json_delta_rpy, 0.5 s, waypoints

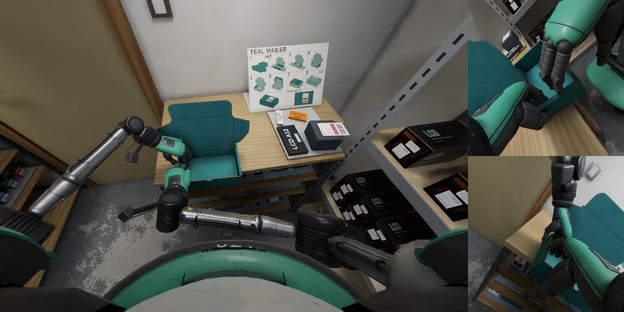R 333 191 889, 24 7 -97, 94 21 25, 85, tips 15 -2 125, 20 100 124, 4 96 125, -12 96 122, -27 96 107. L 437 216 866, -1 6 -100, -9 99 6, 5, tips 15 -40 123, 21 -60 126, 4 -60 125, -13 -60 121, -28 -58 109. Base. Head 0 53. Camera 83 -2 1409, 59 0 -81, 0 -100 0

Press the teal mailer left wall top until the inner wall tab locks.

{"right": {"position": {"x": 2.2, "y": -3.0, "z": -15.9}, "rotation": {"roll": -1.1, "pitch": 1.8, "yaw": -0.1}, "grip": 0.74, "thumb": {"thumb_x": 0.1, "thumb_y": 0.8, "thumb_z": 0.0}, "index": {"index_x": 1.4, "index_y": -12.2, "index_z": 3.0}, "middle": {"middle_x": 0.0, "middle_y": -0.5, "middle_z": 0.0}, "ring": {"ring_x": 0.0, "ring_y": -0.4, "ring_z": 0.0}, "little": {"little_x": -0.3, "little_y": 0.6, "little_z": -0.2}}, "left": {"position": {"x": 0.7, "y": 0.7, "z": -1.6}, "rotation": {"roll": -0.1, "pitch": 0.4, "yaw": 0.0}, "grip": 0.01, "thumb": {"thumb_x": 2.9, "thumb_y": -10.0, "thumb_z": -3.0}, "index": {"index_x": -0.1, "index_y": 9.6, "index_z": -3.2}, "middle": {"middle_x": 0.0, "middle_y": 1.6, "middle_z": -0.3}, "ring": {"ring_x": 0.1, "ring_y": 1.2, "ring_z": -0.4}, "little": {"little_x": -0.6, "little_y": 1.0, "little_z": -0.2}}, "head": {"pan": 0.2, "tilt": -0.1}}
